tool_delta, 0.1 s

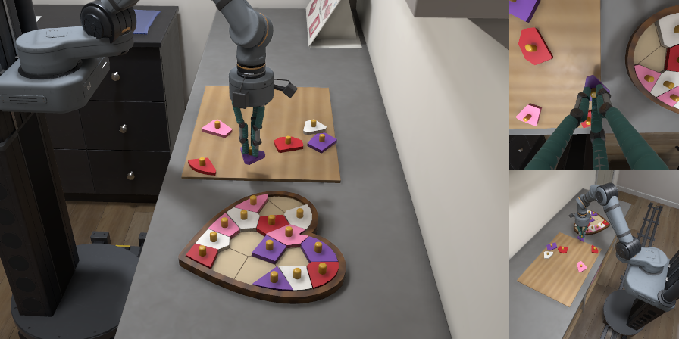R -10 738 1180, 0 100 1, 61 1 -79, 14. Base. Camera 1622, 0 56 83, 100 0 0

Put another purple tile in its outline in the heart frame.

R475559501499501528494
